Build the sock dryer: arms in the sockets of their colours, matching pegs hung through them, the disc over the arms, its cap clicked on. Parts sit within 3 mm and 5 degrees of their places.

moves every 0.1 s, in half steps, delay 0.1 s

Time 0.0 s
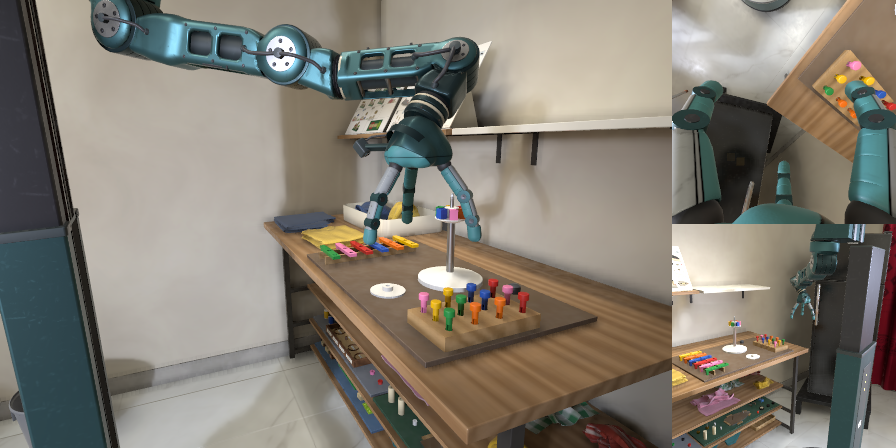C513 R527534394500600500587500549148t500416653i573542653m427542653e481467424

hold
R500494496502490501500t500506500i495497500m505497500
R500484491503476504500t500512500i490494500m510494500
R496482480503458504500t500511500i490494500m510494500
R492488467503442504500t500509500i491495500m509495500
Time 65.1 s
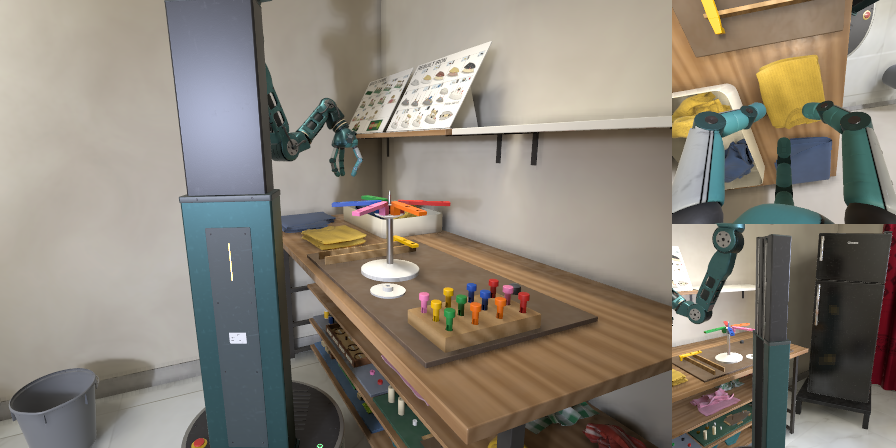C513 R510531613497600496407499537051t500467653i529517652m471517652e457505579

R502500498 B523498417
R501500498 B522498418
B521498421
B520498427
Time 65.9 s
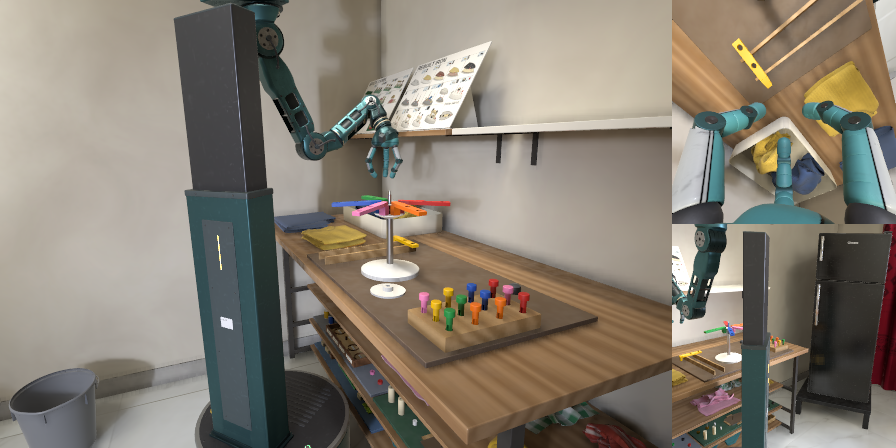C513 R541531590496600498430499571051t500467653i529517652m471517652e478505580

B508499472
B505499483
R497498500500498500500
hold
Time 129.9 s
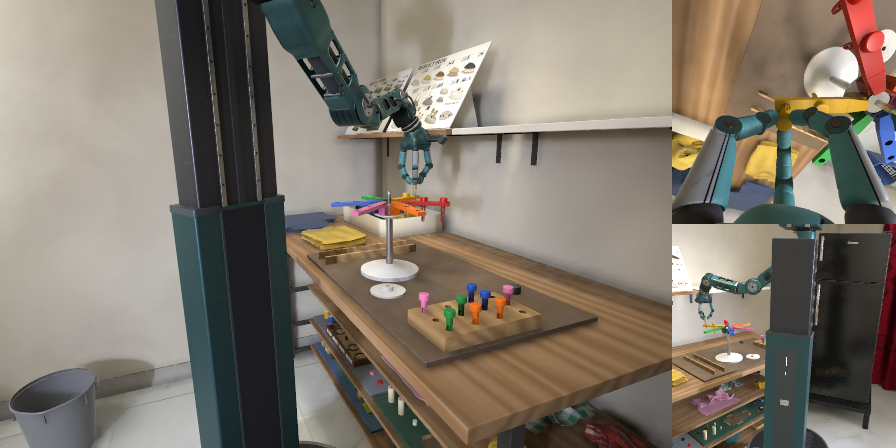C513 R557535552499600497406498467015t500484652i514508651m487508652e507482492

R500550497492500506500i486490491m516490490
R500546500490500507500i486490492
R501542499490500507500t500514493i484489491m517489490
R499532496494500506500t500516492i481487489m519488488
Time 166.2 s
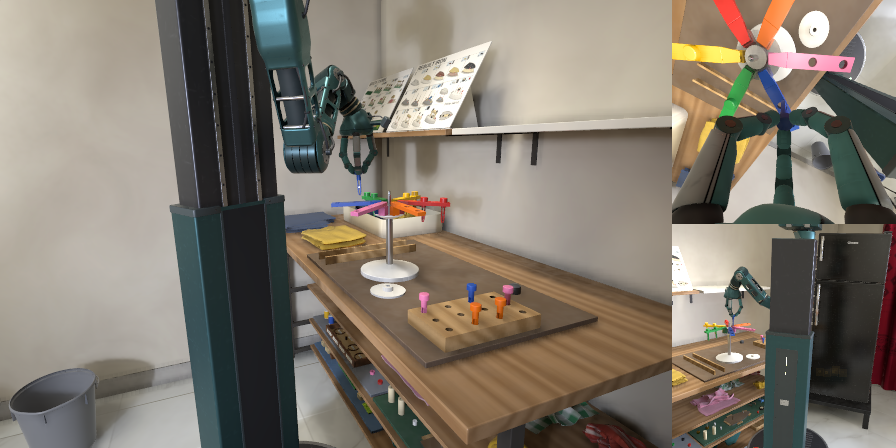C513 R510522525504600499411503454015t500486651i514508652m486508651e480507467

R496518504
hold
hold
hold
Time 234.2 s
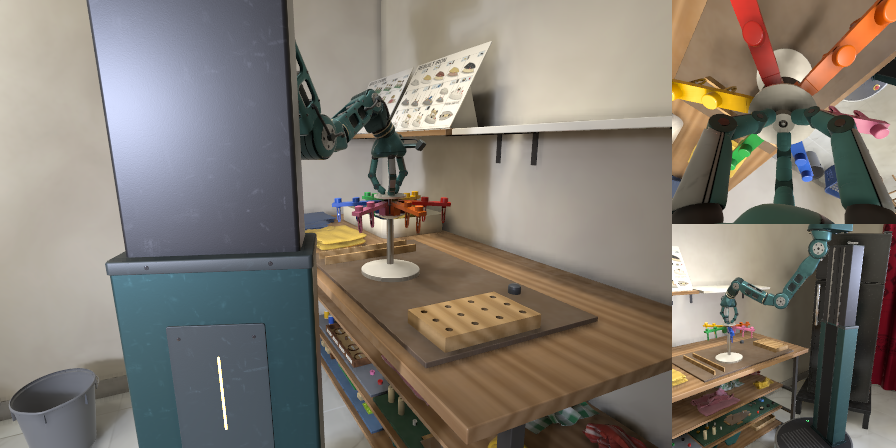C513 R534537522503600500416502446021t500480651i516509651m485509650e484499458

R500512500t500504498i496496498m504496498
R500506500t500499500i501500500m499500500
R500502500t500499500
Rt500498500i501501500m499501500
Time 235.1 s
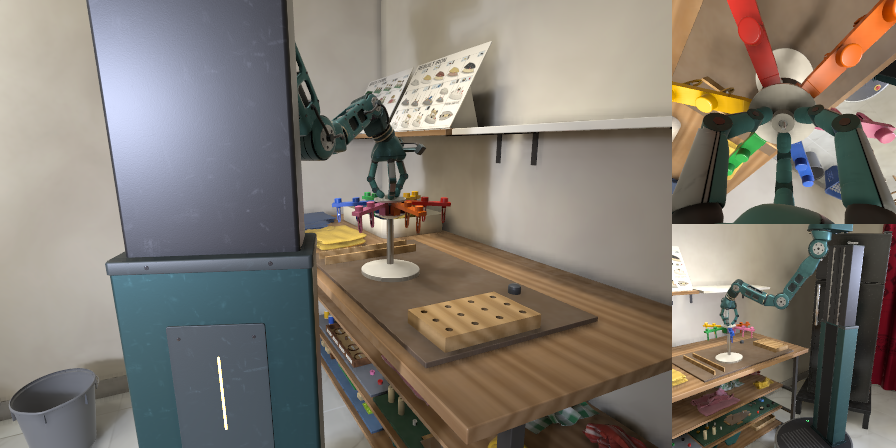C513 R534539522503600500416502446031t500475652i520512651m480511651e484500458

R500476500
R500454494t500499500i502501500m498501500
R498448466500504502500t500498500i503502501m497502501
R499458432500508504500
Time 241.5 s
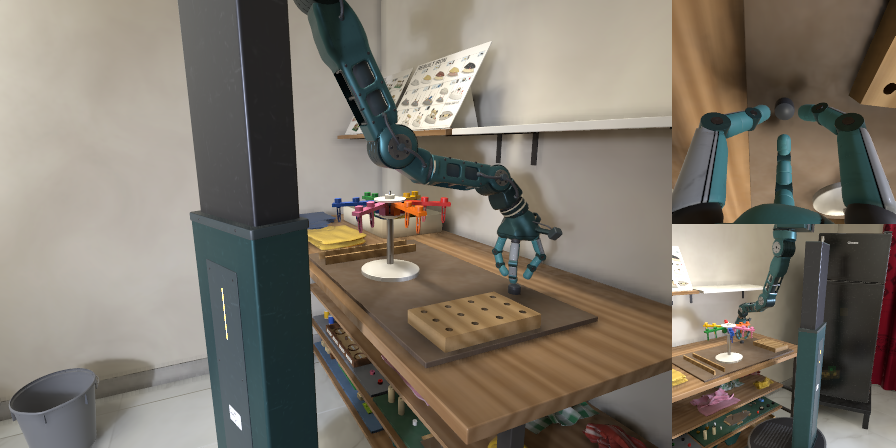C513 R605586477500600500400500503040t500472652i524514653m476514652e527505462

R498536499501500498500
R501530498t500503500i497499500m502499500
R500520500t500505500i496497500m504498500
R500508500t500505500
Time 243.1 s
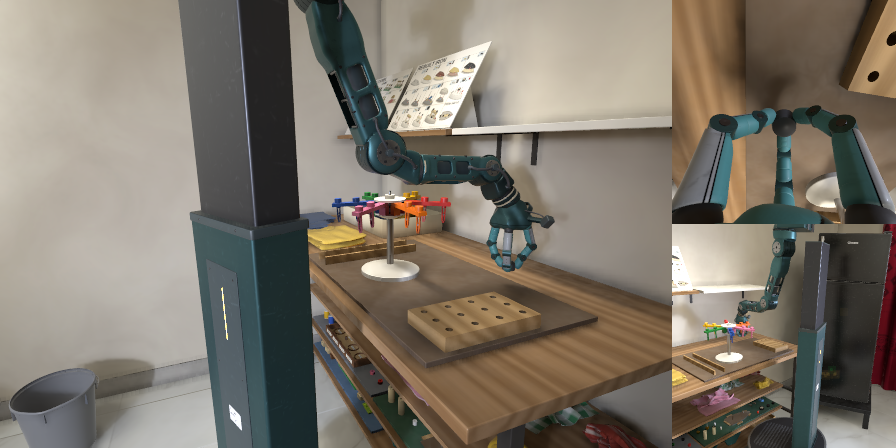C513 R600576480501600499400501498024t500480652i518510652m483510651e521508462

R431430542500484503500t500516492i480488488m518489490
R428432545500486503500
R427434547500486503500
R425436545500484503500
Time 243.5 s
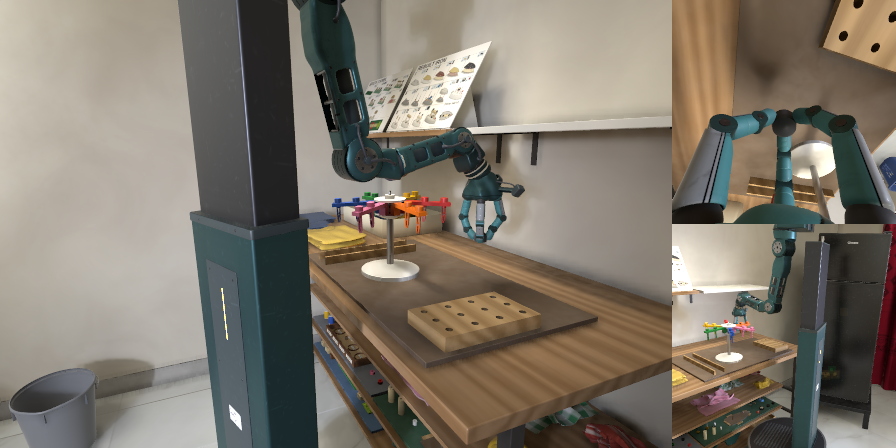C513 R585561489501600499401501487023t500481651i518510652m483510651e509511460

R424438547500484503500
R423438549499484502500
R423440549499484502500
R423442549500484503500
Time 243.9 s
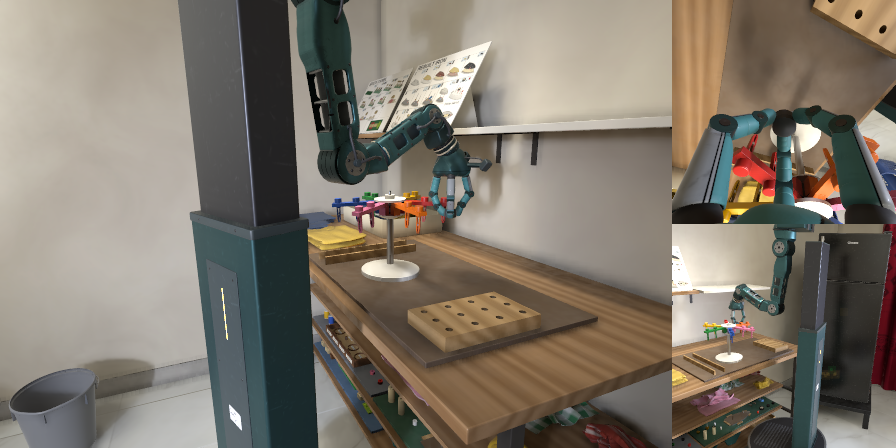C513 R568547499501600499403501475023t500481651i518510652m483510651e501512459

R422444550502484501500
R422448550502482501500
R419452553500480503500
R420456556500480503500
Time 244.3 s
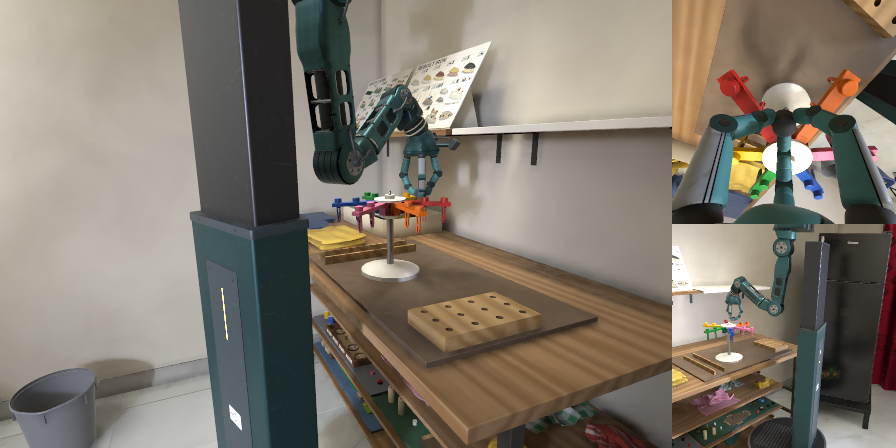C513 R549533511501600499408501461023t500481651i518510652m483510651e499512461

R425470555500478503500
R433486549502478501500
R457506532502484501500
R480520515500490503500t500513494i484489490m515491492
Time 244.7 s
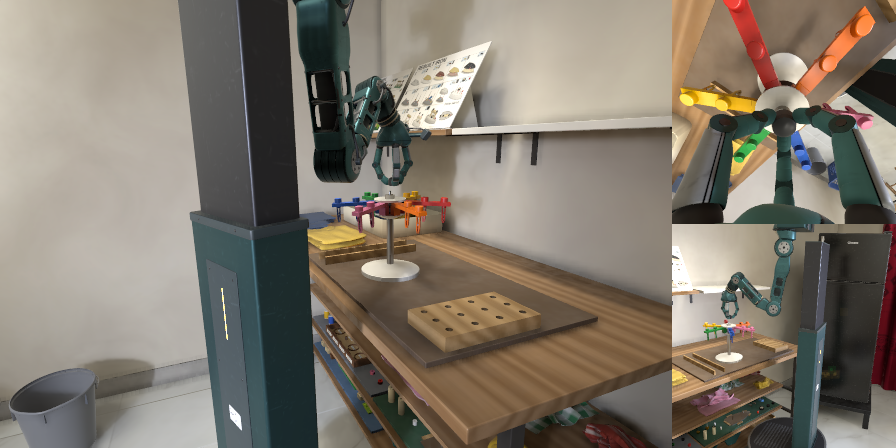C513 R535530521501600500415501448023t500481651i518510652m483510651e498512464

R493516505t500511495i486490492m513493494
Rt500510496i487491493m512493495
Rt500510495i487491493m512493494
Ri487491493
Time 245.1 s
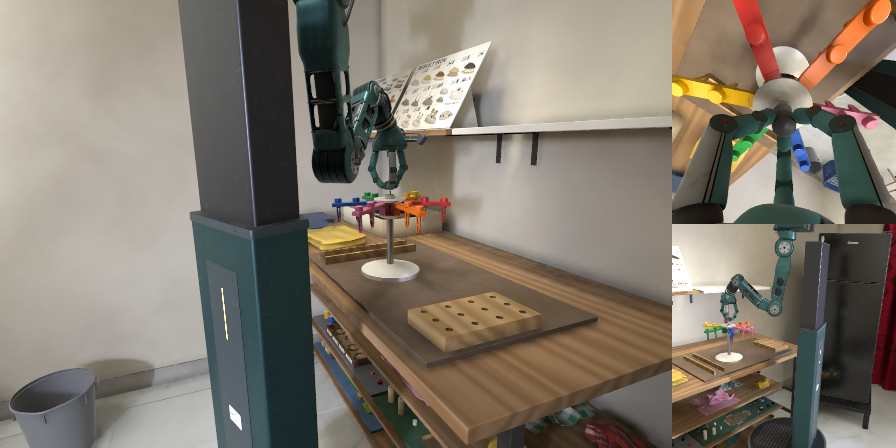C513 R534532522500600500416499446024t500480652i518510652m482510651e497512463

Ri487491493m512493494
R502500501496500499500i487491493
R503502502493500499500t500511495i486490492m513492493
Ri486490492
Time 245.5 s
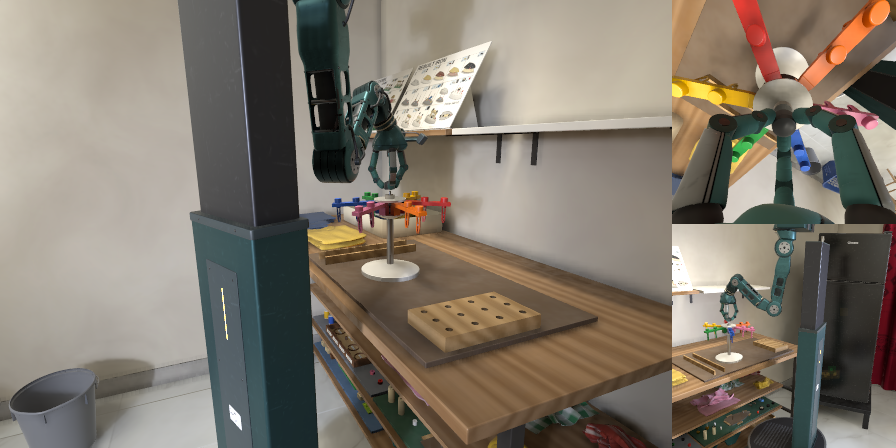C513 R534532522500600497416498446024t500480651i518510652m482510651e498512465

R502502501497500500500t500512495i485490492
R500504500i485490492
R500510500i485490492
R500514500i485490492
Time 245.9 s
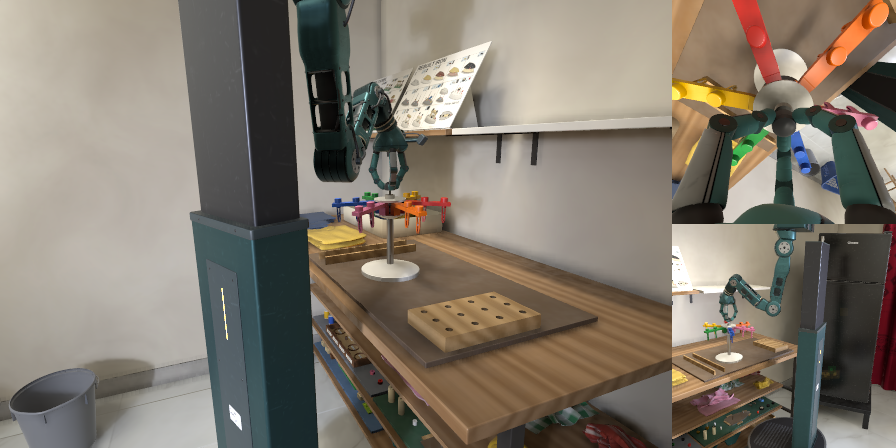C513 R534533522500600496416498446024t500480651i518510652m483510651e498512465

R500512500i486490492m513492493
R500508500t500511495i486490492
Ri486490492
Ri486490492
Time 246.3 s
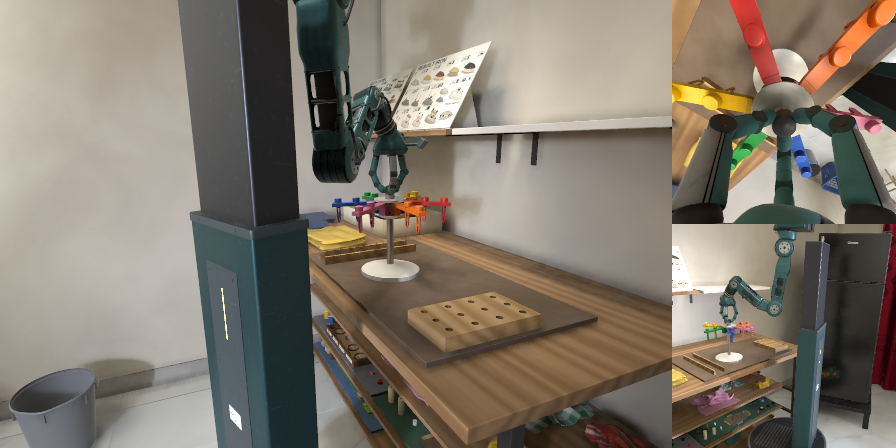C513 R534535522500600496416498446024t500480651i518510652m483510651e497512464

Ri486490492
R500500500i486490492
R500506500i486490492
R500514500i486490492
R500516500i486490492
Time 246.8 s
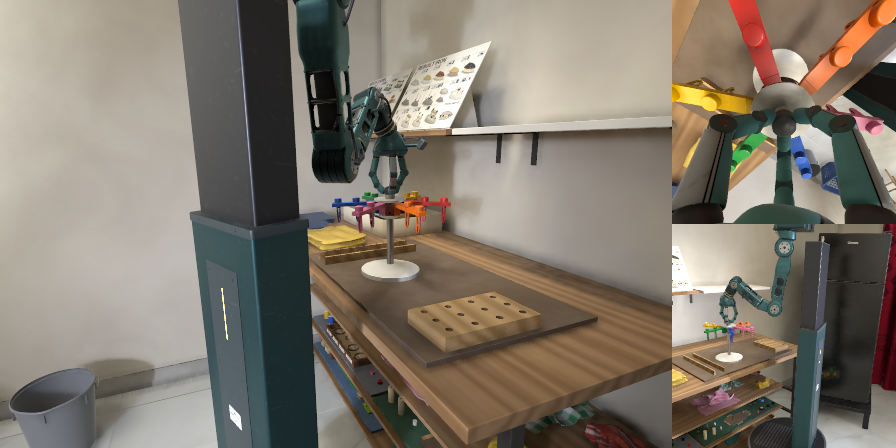C513 R534536522500600496416498446023t500481651i518510651m483510651e497512463

R500520500t500513494i483488490m515491492
R500526500t500516493i480486488m519489490
R500530500t500519490i475486484m524486485
R502530501t500521489i473485483m525485484
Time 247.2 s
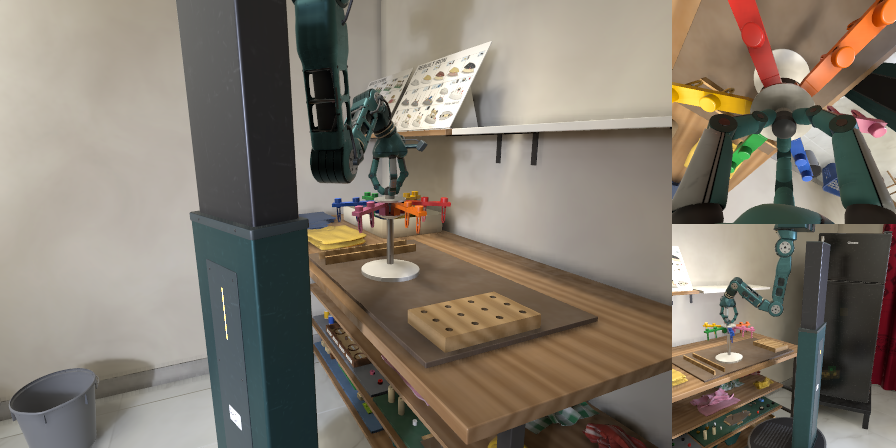C513 R534537522501600497416499446022t500481651i517510650m483510650e497512462

Rm526485484
Rt500522488i471484481m527484482
Rt500523487m528484481
R500524503i471483480
R500518503t500524487i470483480m529483481
R502508501t500524486i469482479m529483480
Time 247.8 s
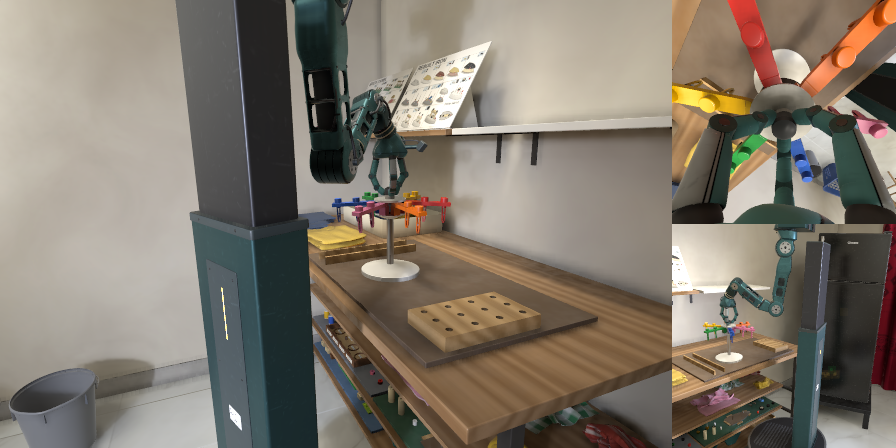C513 R534537522501600497416499446022t500481650i517510650m483510649e497512462

R502500501t500525486
R500494503m530483479
hold
R502494501t500524487i470483479m529483480
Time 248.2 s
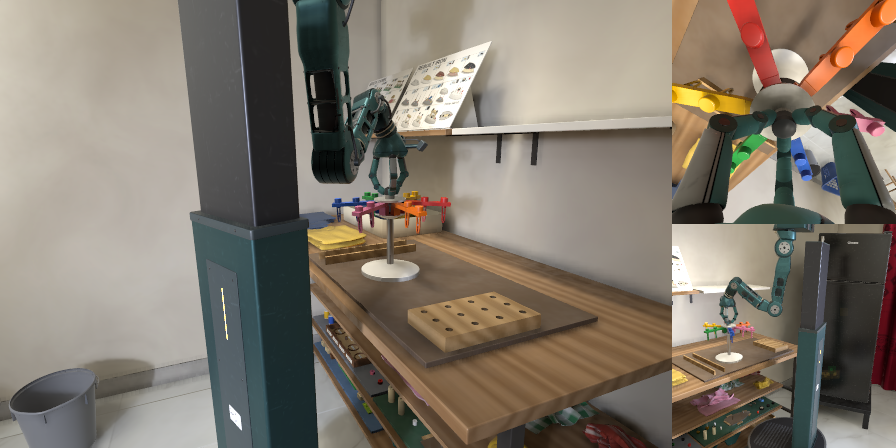C513 R534537522500600495416497446022t500481651i517510651m483510650e497513463

Rt500523488i471483480m528484481
R500494503501500498500
Rt500522488i473484481m527485482
Rt500521489i474485483m526485484
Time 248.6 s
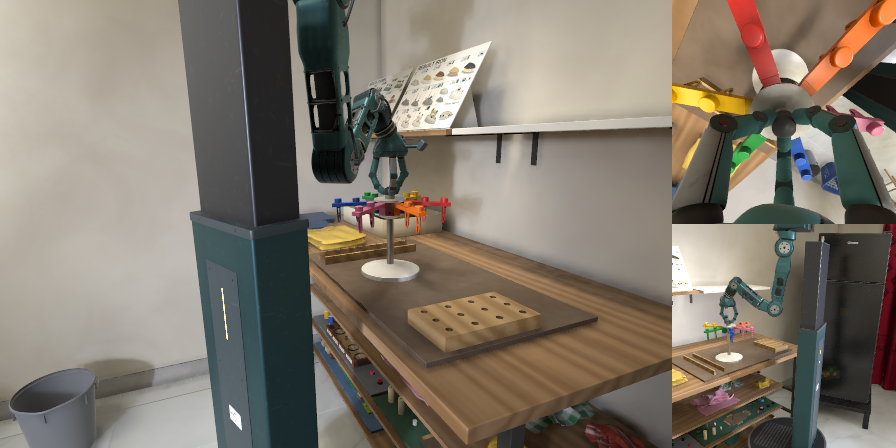C513 R534536522500600496416498446022t500481651i517510651m483510650e497512463

Rt500516492i480488488m519489489
R500498503t500505498i493496497m507496497
R502500501t500499500i501500500m500500499
Rt500499500m499500500
Rt500498500i501500500m499501500
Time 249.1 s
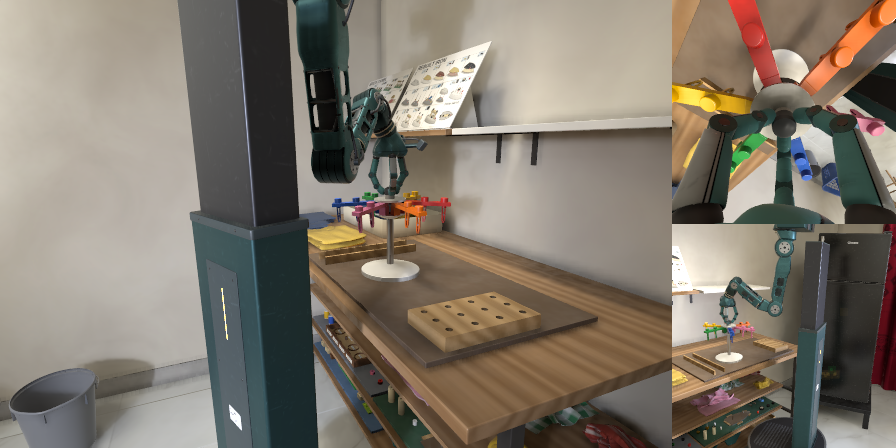C513 R534536522500600496416498446027t500479652i519511652m481511651e497512463

Rt500498500i501501500m499501500
Rt500494500i504503500m495503500
Rt500492500i507504500m492504500
Rm493504501
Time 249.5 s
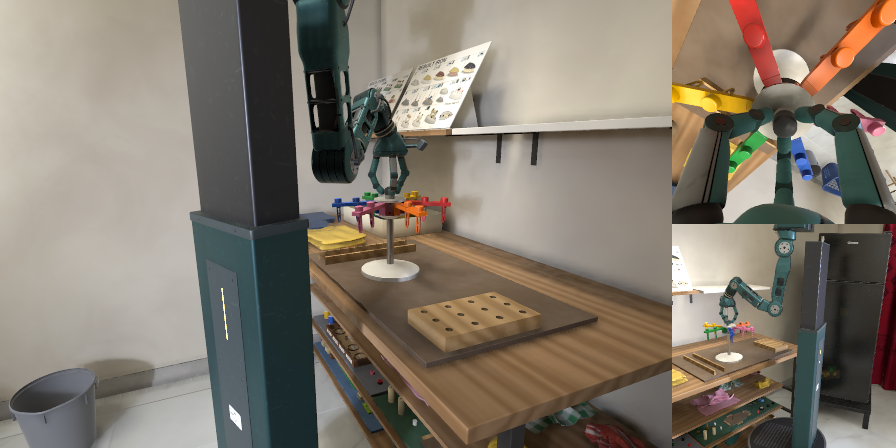C513 R535536522500600496416498446033t500475652i522512652m478512651e497512463

Rt500496501i504502501m497502501
hold
hold
R498500499
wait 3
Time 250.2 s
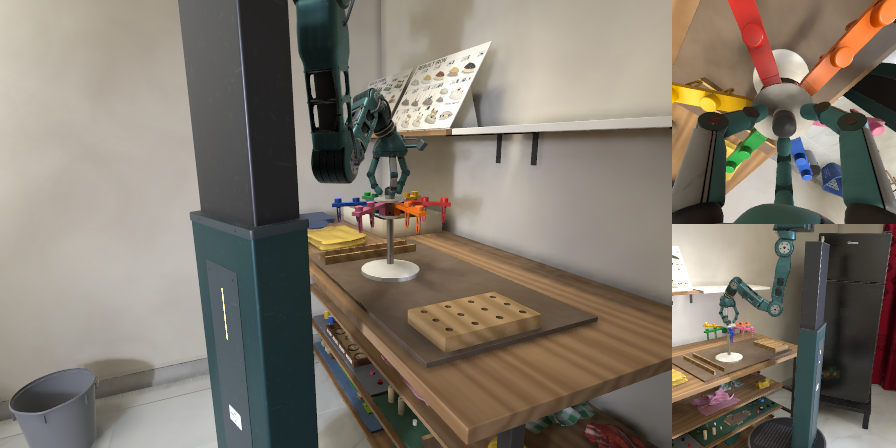C513 R534536522500600496416498446045t500470653i527515653m474515652e497512463

R500484500
R498468499t500497500i502501500m497501500
R495454493t500492500i506504500m493504500
R491448485
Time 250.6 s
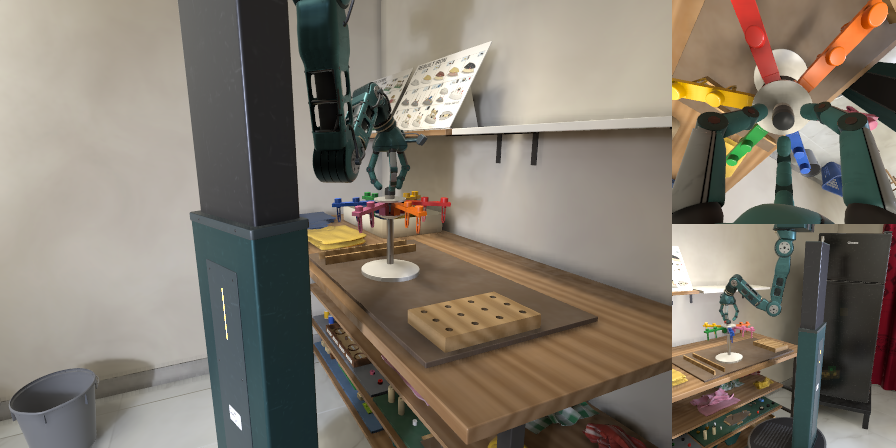C513 R534530521500600496416498446050t500466653i529516653m471516652e498512465

R488454480
R488468480
R492484488
hold
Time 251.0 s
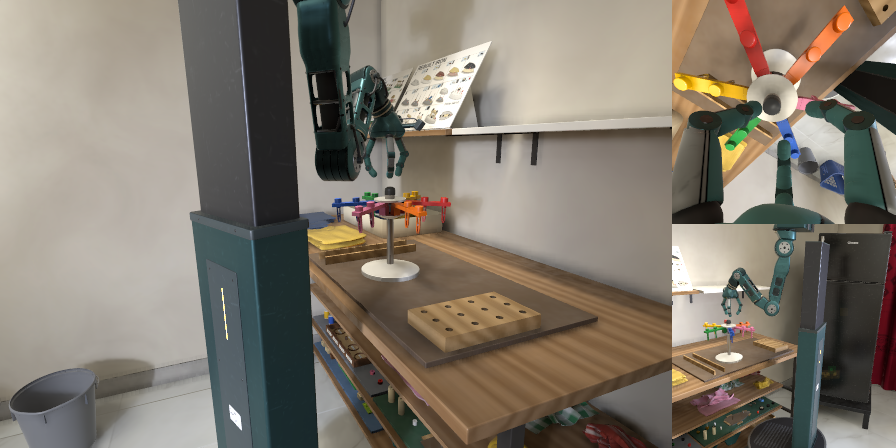C513 R531523518501600496416498446060t500462653i533519653m467519652e499512467

R502500501
hold
hold
hold
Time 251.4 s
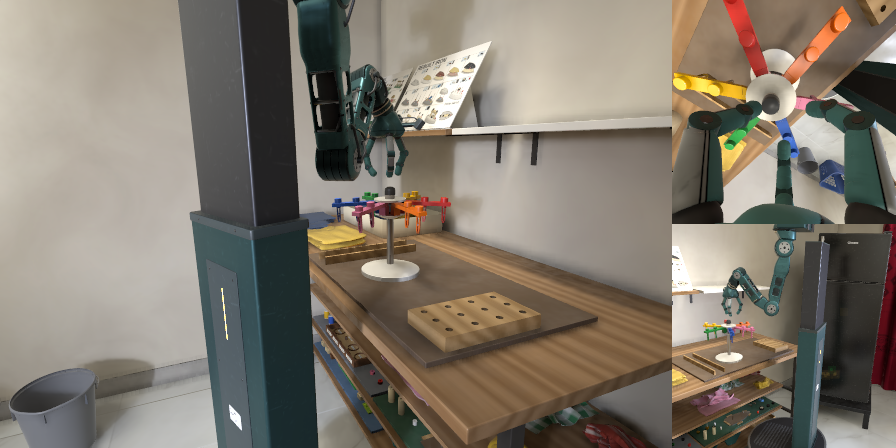C513 R532523518500600496416498446060t500462653i533519653m467519652e499512468

hold
hold
hold
R500500500
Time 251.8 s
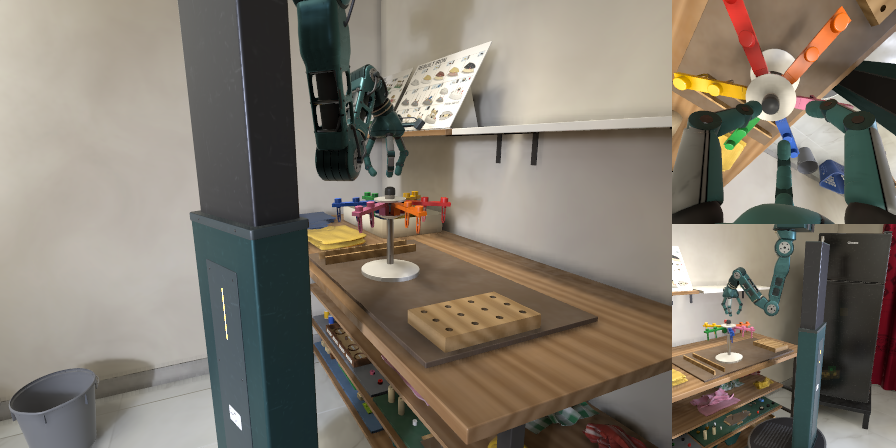C513 R532523518500600496416498446060t500462653i533519653m467519652e499512468

hold
hold
hold
hold
